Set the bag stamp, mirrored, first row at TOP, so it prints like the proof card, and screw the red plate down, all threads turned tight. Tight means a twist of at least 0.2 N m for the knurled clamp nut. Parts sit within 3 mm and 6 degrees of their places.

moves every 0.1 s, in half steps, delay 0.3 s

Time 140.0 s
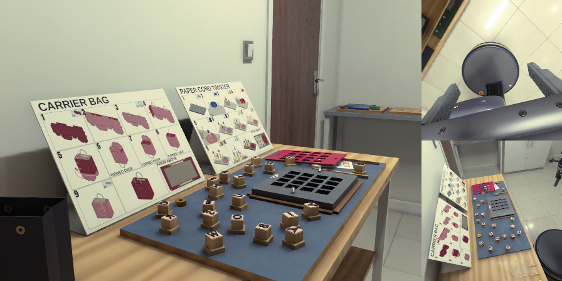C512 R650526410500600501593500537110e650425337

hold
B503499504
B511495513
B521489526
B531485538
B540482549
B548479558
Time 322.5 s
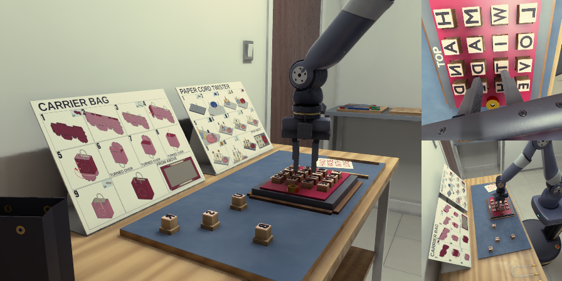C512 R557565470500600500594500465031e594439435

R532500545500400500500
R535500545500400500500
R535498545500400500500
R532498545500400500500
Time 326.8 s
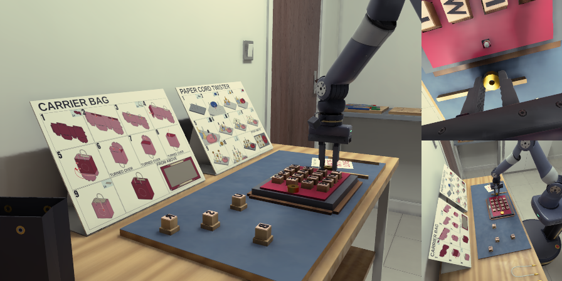C512 R584574508500600500413500549024e604450459

R477514472499444501500
R487520485500468500500
R496510493500486500500
hold
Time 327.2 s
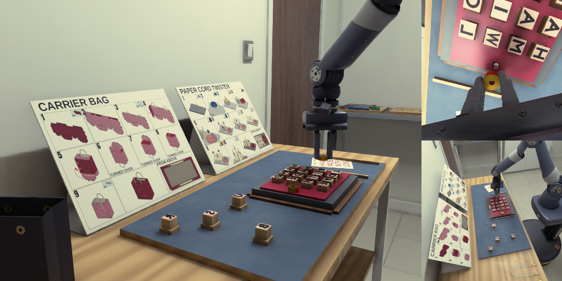C512 R577565499500600500400500494024e603443450

hold
R500500500
R500502500
R500506500
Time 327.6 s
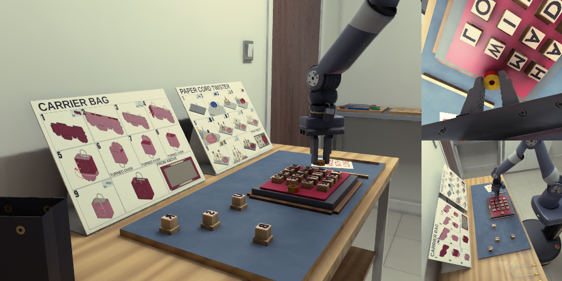C512 R575568497500600500402500479024e601444450

R501508501
R500508500
R501508499
R501506499
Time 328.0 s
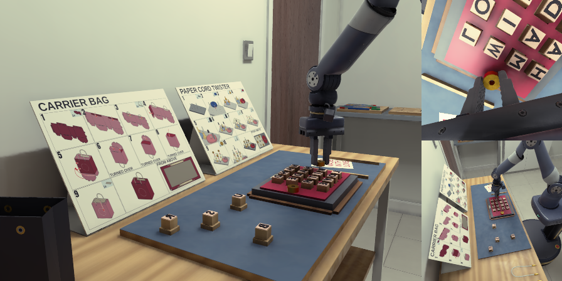C512 R575569498500600500402500480024e601445451

R501504499
hold
hold
hold
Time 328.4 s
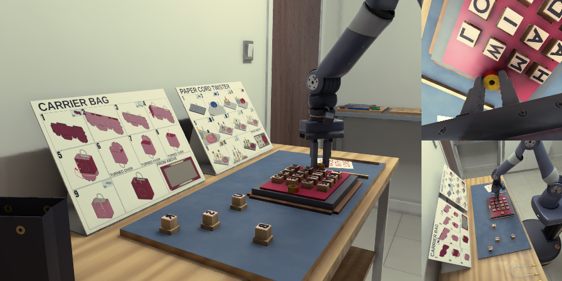C512 R575571498500600500402500480024e600446452

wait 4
R501498499500530500500
R501500499500562500500
R501500499500586500500
R501500499501604499500
R501500499501614499500
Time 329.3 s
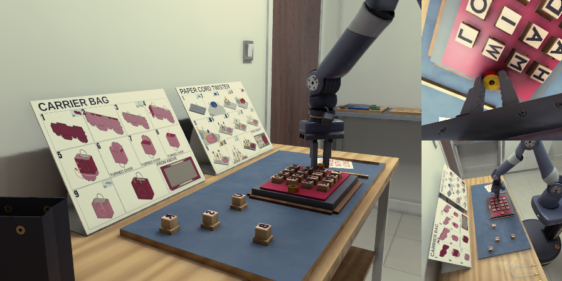C512 R575571498500600500401500489024e600446452

R501500499501614499500
R501500499501612499500
R501500499501616499500
R501500499500616500500
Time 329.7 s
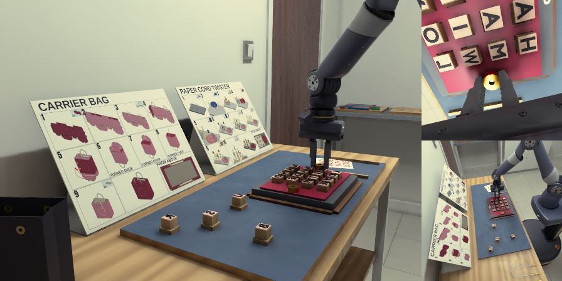C512 R575571498500600500420500560024e600446452

R503500500499606499500
R501500499499580499500
R501500499500554500500
R501500499500540500500
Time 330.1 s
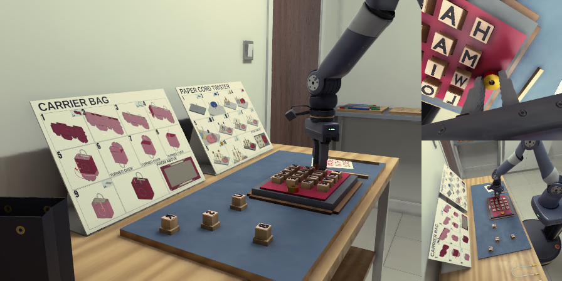C512 R575571498499600500493500600024e600446452

R501500499499538499500
R501500499499538499500
R501500499500542500500
R501500499501568499500
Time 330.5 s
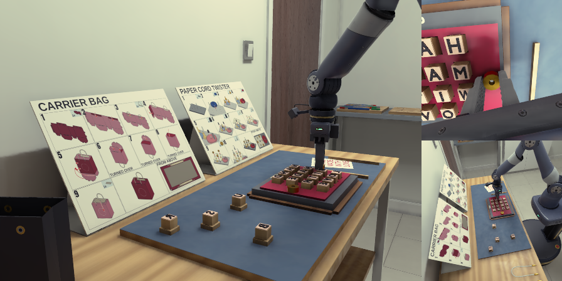C512 R575571498499600500540500591024e600446452

R503500497500598497500
R503500497499612499500
R503500497499614499500
R503500497500614497500
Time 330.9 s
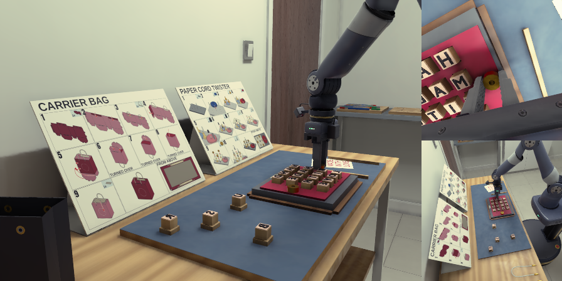C512 R575571498500600500566500575024e600446452

R503500497500614497500
R503500497499616499500
R501500499499614499500
R501500499499612499500
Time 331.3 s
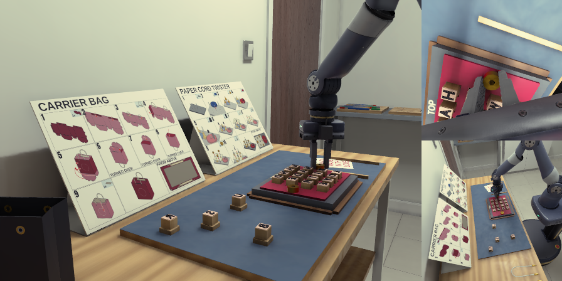C512 R575571498500600500600500492024e600446452

R500500497499616499500
R500500497499616499500
R500500497499608499500
R500500497499580499500
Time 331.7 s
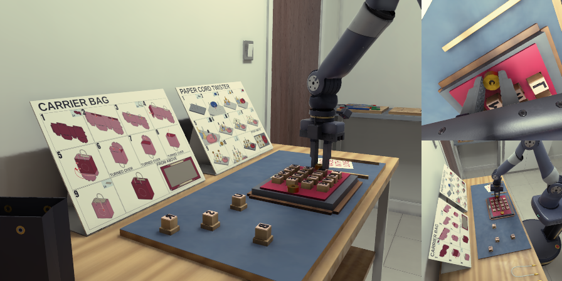C512 R575571498500600500566500425024e600446452

R501500499499554499500
R501500499499540499500
R501500499499538499500
R501500499500538500500
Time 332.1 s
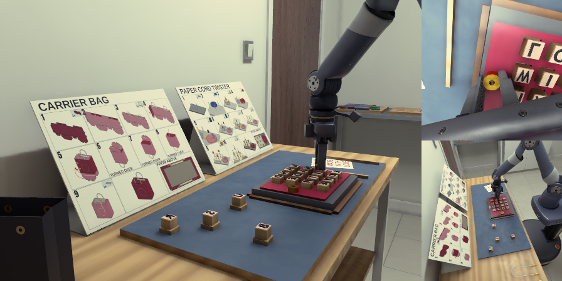C512 R575571498500600500485500401024e600446452

R501500499500540500500
R501500499499550499500
R501500499500558500500
R501500499500538500500
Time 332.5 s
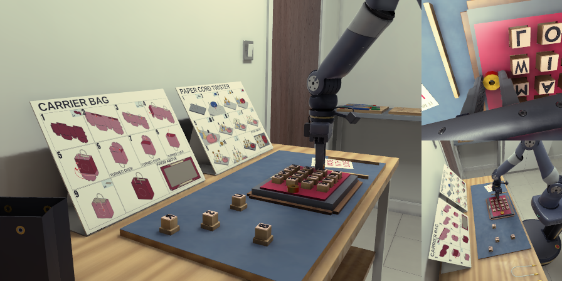C512 R575571498500600500456500410024e600446452

hold
R501500499500502500500
hold
hold
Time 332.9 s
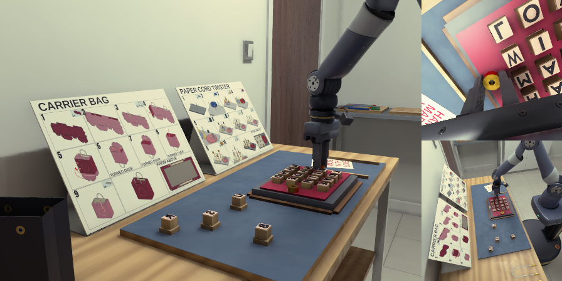C512 R575571498500600500428500431024e600446452

R501500499500500500510
R501500499500500500507
R500500500
hold
R500500500500494500500
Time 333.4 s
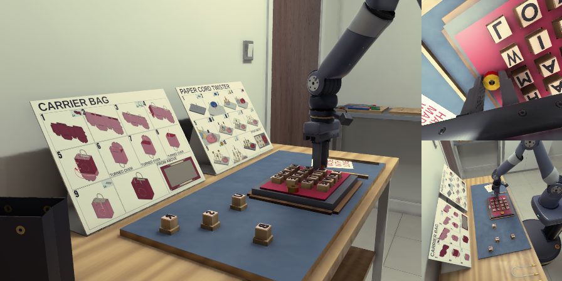C512 R575571498500600500427500431026e600446452

R501498499500472500500
R501498499500444500500
R500498500500418500500
R500498500499400501500
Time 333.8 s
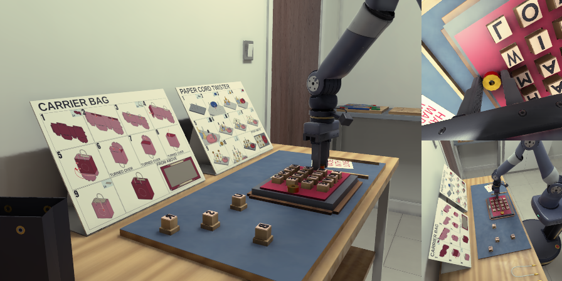C512 R575572498500600500428500430031e600446452

R500498500499394501500
R501498499500390500500
R501500499500392500500
R501500499499390501500
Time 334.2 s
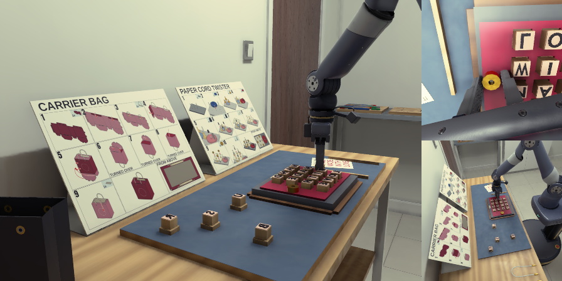C512 R575571498500600500478500402031e600446452

R501500501499390501500
R500498500500392503500
R501498499501390501500
R501498499500390500500
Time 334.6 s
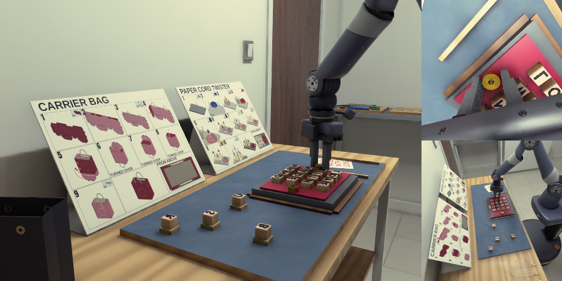C512 R575571498501600500558499419031e600446452

R500500500500390500500
R500500500499390501500
R501500499499390501500
R501498499500390500500
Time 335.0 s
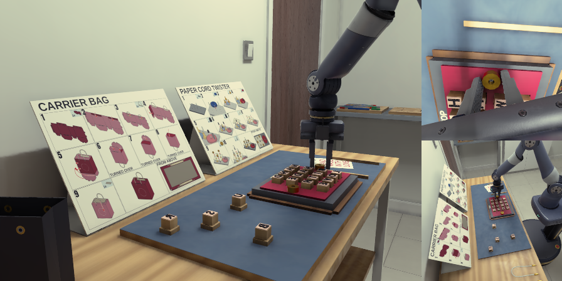C512 R575571498500600500597500477031e600446452

R501498499500392500500
R500498500500390500500
R501500501499390501500
R501500499499390501500
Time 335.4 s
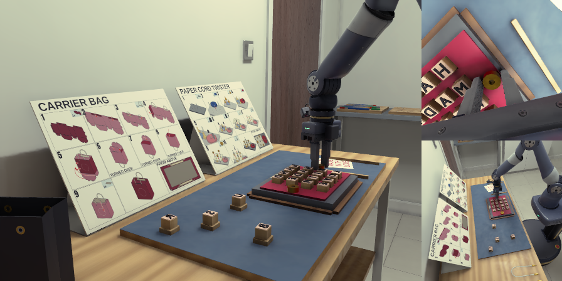C512 R575571498500600500576500565031e600446452

R501500499501390501500
R501498499501390501500
R501498499500392500500
R500498500500390500500
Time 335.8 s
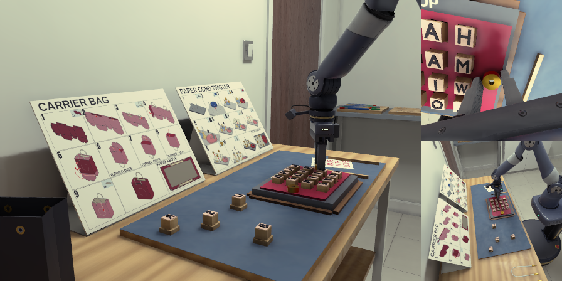C512 R575571498500600500513500599031e600446452

R500500500499390501500
R501500499499392501500
R501500499500408500500
R501498499500430500500
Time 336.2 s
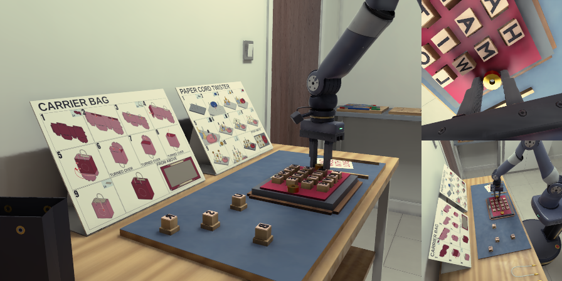C512 R575571498500600500428500570031e600446452

R500498500500462500500
R500498500501488501500
R501500499
hold
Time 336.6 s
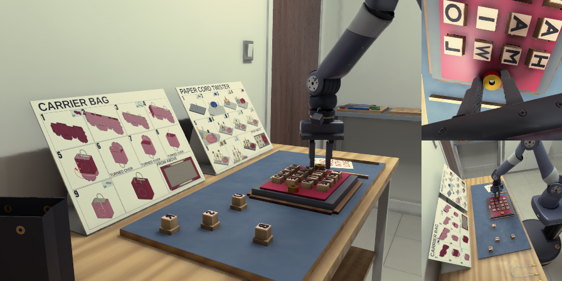C512 R575571498500600500400500508031e600446452

R500500500500502500469
hold
R501498499
hold
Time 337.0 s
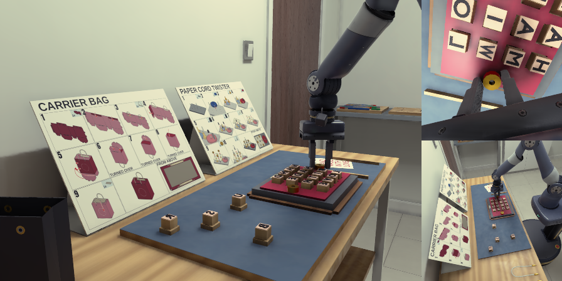C512 R575571498500600500400500502031e600446452

R501498499500504500500
R501498499500528500500
R501498499500556500500
R501498499500582500500
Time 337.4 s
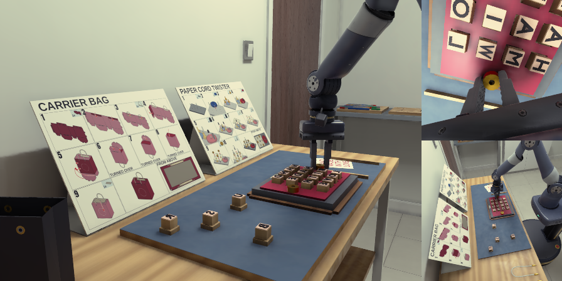C512 R575571498500600500400500503024e600446452

R501498499500600500500
R501498499499608499500
R501498499499608499500
R501498499500608500500
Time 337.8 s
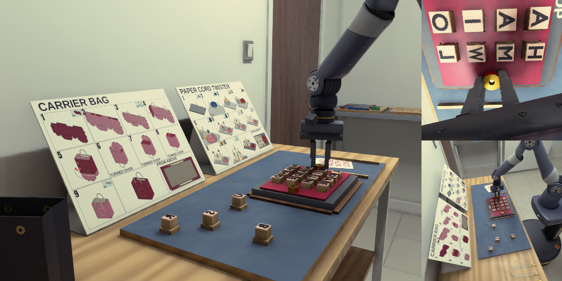C512 R575571498500600500409500541024e600446452

R501498499499610499500
R501498499499610499500
R501498499500610497500
R501498499500610497500
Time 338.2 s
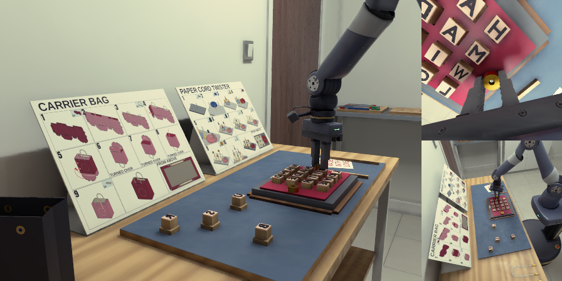C512 R575571498499600500467499594024e600446452

R501498499500610500500
R501498499500608500500
R501498499499604499500
R501498499500578500500
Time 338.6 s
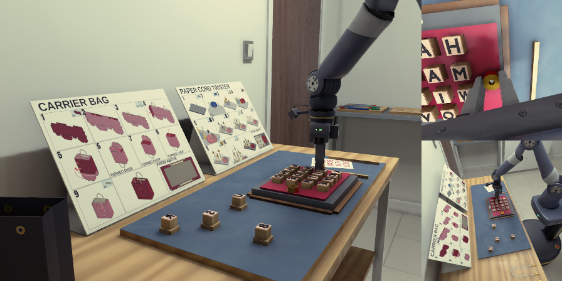C512 R575571498500600500549500587024e600446452

R501498499501550499500
R501498499499540499500
R501498499500538500500
R501498499501536499500
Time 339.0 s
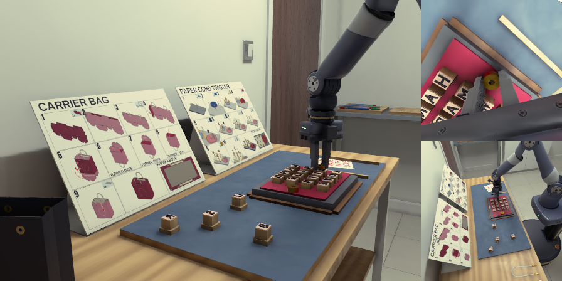C512 R575571498500600500594500533024e600446452

R501498499500540500500
R501498499500566500500
R501498499500594497500
R501498499500606497500
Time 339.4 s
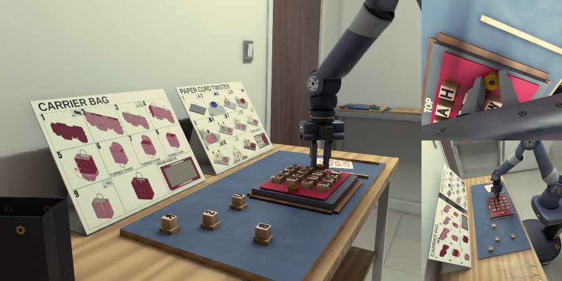C512 R575571498500600500600500504024e600446452

R501498499500610497500
R501498499499610499500
R501498499499610499500
R501498499500610497500
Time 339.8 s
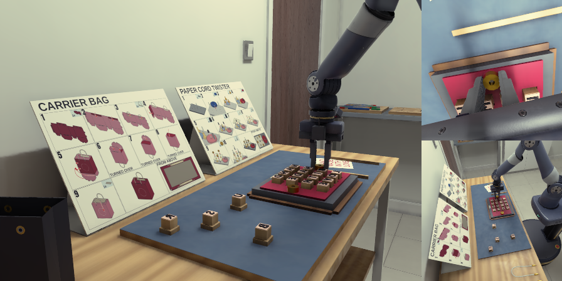C512 R575572498500600500583500444024e600446452

R500498497499612499500
R500498497500608500500
R501498499500606500500
R501498499499590499500
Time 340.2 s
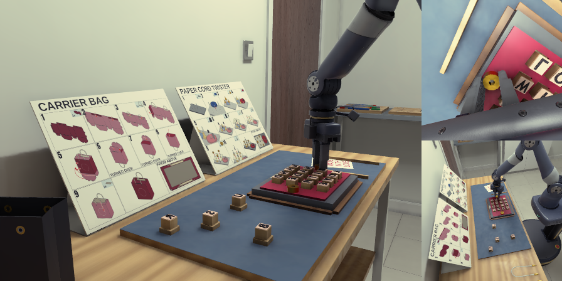C512 R575572498500600500514500401024e600446452

R501498499499570499500
R501498499500538500500
R501498499500514500500
hold
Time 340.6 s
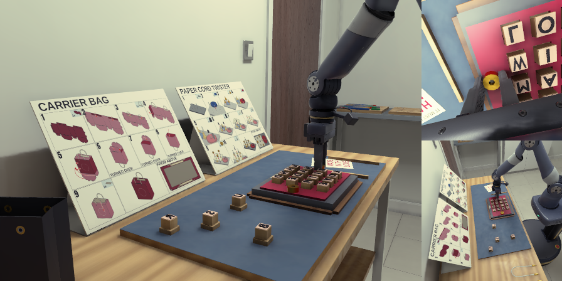C512 R575572498500600500441500420024e600446452

hold
R501498499500500500510
R501498499500500500507
hold
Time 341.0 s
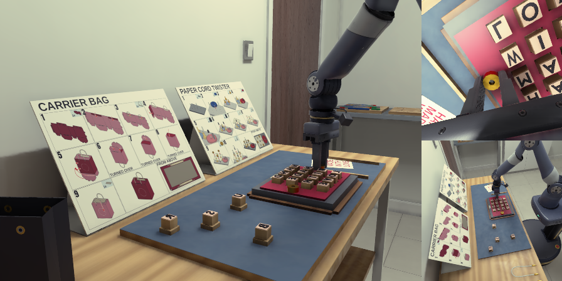C512 R575572498500600500427500431024e600446452

R500500500
R500500500500494500500
R500500500500472500500
R501498499500444500500
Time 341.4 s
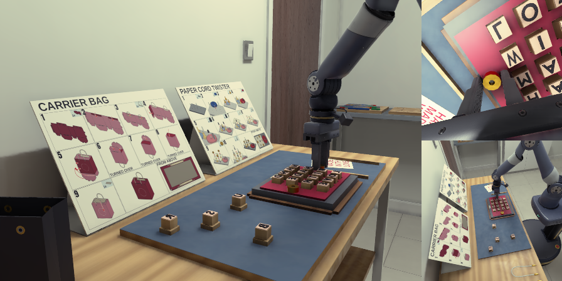C512 R575571498500600500427500431031e600446452

R501498499500418500500
R501498499500400500500
R500500500499394501500
R500500500499392501500
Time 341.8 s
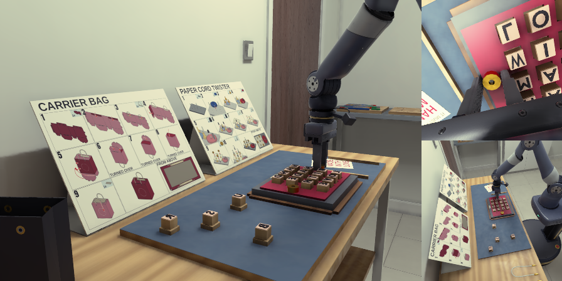C512 R575572498500600500444500417031e600446452

R501500499500390500500
R501498499501390501500
R501498499499390501500
R503498500499392501500
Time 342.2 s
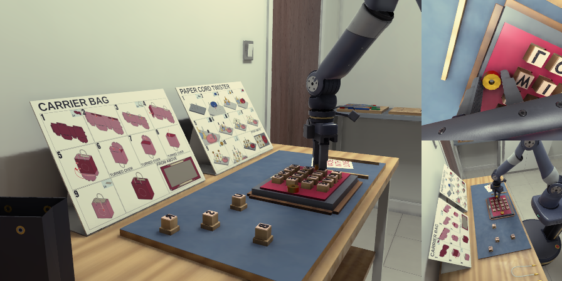C512 R575572498500600500519500402031e600446453

R500500500500392500500
R500500500500392500500
R501500499499392501500
R501498499499390501500
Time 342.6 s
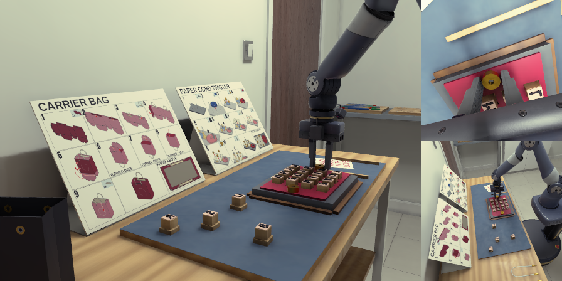C512 R575571498500600500586500449031e600446452

R501498499500390500500
R500498500501390501500
R500500500499390501500
R501500499499392501500
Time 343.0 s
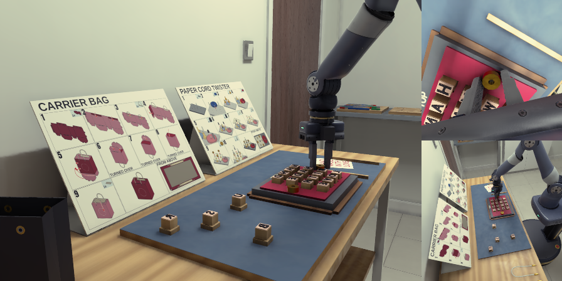C512 R575572498500600500596500529031e600446452

R501500499500392500500
R501498499500390500500
R500498500500392500500
R500498500500392503500
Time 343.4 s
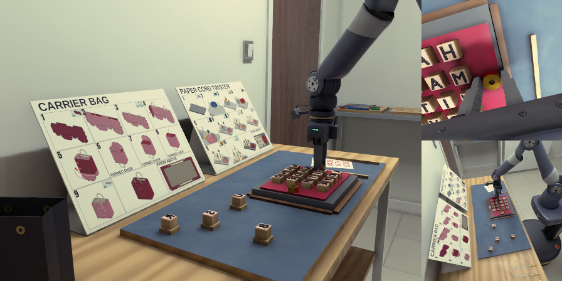C512 R575572498500600500543500590031e600446452

R501500499500390503500
R503500500500390500500
R501498499500390500500
R500498500500394500500
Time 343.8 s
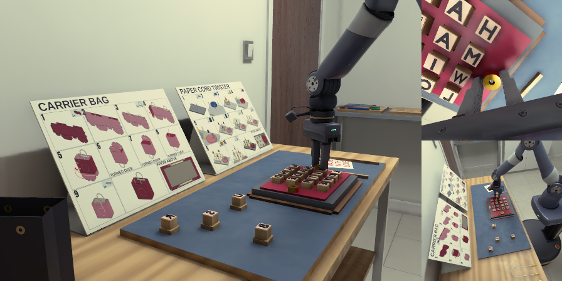C512 R575571498500600500462500593031e600446452

R500500500500408500500
R501500499499430501500
R501498499499460501500
hold
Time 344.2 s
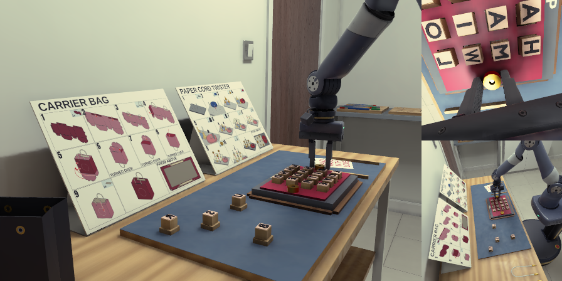C512 R575571498500600500406500535031e600446452

hold
hold
R501500499501500501469
hold
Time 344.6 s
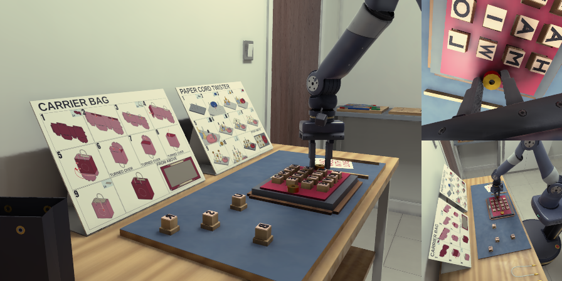C512 R575571498500600499400500502031e600446453

hold
hold
R500498500500516500500
R500498500501542499500
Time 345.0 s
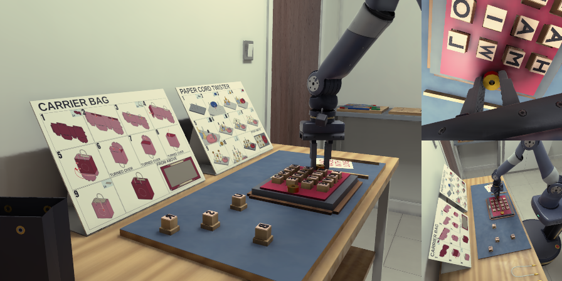C512 R575572498499600500400499502024e600446452

R500498500501570499500
R500498500499592499500
R501498499499604499500
R503498500500610497500
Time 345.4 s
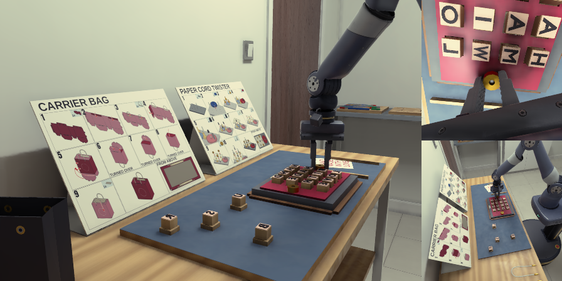C512 R575572498500600500402500517024e600446452

R503498500500610497500
R503498500500608497500
R501498499500610497500
R501498499499610499500
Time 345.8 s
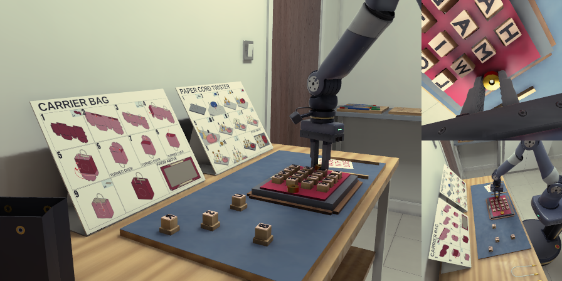C512 R575572498499600500449500586024e600446452

R501500499499610499500
R501500499499610499500
R503500497499610499500
R503500497499608499500
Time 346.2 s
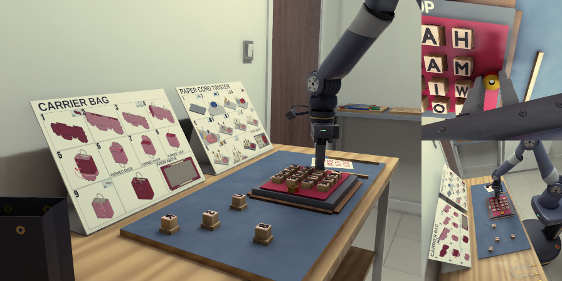C512 R575572498500600500529500596024e600446452

R503500497499608499500
R503500497499610499500
R503500497499610499500
R501500499499610499500
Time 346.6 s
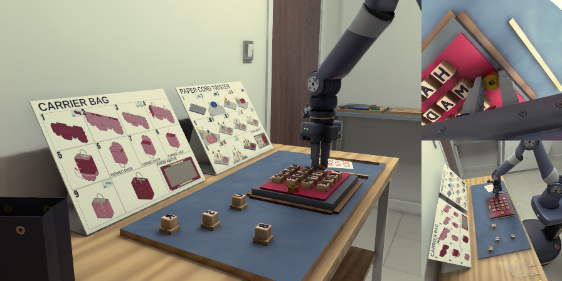C512 R575572498500600500590500543024e600446452

R500500497499608499500
R500500497499610499500
R500500497499610499500
R500500497499610499500
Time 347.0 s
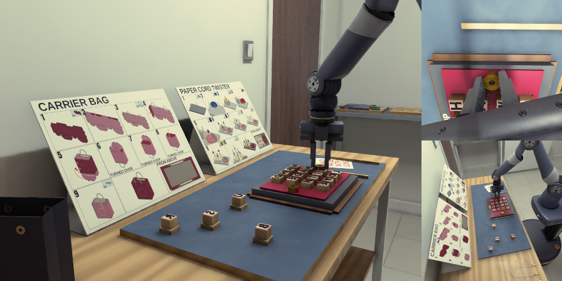C512 R575572498500600500592501462024e600446452

R500500497499610499500
R500500497499610499500
R500500497499610499500
R500500497499610499500
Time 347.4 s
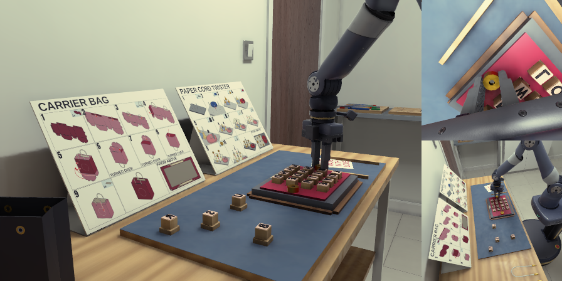C512 R575572498500600501544501410024e600446452

R499500499499600499500
R500500500499582499500
R500500500499554499500
R500498500500524500500
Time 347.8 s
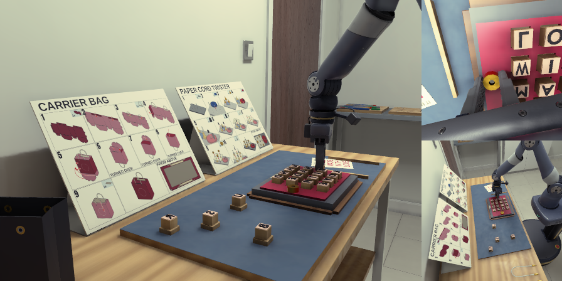C512 R575572498500600500454500411024e600446452

hold
hold
hold
hold
